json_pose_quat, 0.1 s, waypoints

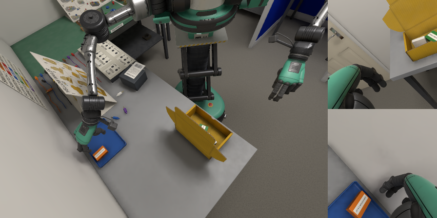R 588 -529 928, -11 -12 -99, 78 -63 -1, 77, tips 15 1 124, 24 92 126, 6 93 126, -10 40 66, -22 39 60. L 439 242 967, 14 -6 -99, -88 46 -15, 60, tips 15 -9 124, 24 -84 125, 6 -84 125, -10 -40 66, -22 -39 60. Base. Camera 810 -163 1559, -49 -9 -87, 3 99 -12
{"right": {"position": [0.588, -0.529, 0.928], "rotation": [0.031, 0.899, 0.429, -0.079], "gripper": 0.077, "thumb": [0.015, 0.001, 0.124], "index": [0.024, 0.092, 0.126], "middle": [0.006, 0.093, 0.126], "ring": [-0.010, 0.040, 0.066], "little": [-0.022, 0.039, 0.060]}, "left": {"position": [0.439, 0.242, 0.967], "rotation": [0.042, -0.517, 0.853, -0.062], "gripper": 0.060, "thumb": [0.015, -0.009, 0.124], "index": [0.024, -0.084, 0.125], "middle": [0.006, -0.084, 0.125], "ring": [-0.010, -0.040, 0.066], "little": [-0.022, -0.039, 0.060]}, "base": [0.000, 0.000, 0.000]}

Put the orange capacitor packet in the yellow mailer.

{"right": {"position": [0.596, -0.539, 0.927], "rotation": [0.035, 0.899, 0.430, -0.075], "gripper": 0.076, "thumb": [0.015, 0.002, 0.124], "index": [0.024, 0.092, 0.125], "middle": [0.006, 0.092, 0.126], "little": [-0.021, 0.039, 0.059]}, "left": {"position": [0.439, 0.241, 0.966], "rotation": [0.042, -0.512, 0.856, -0.061], "thumb": [0.015, -0.010, 0.124], "little": [-0.021, -0.040, 0.058]}}
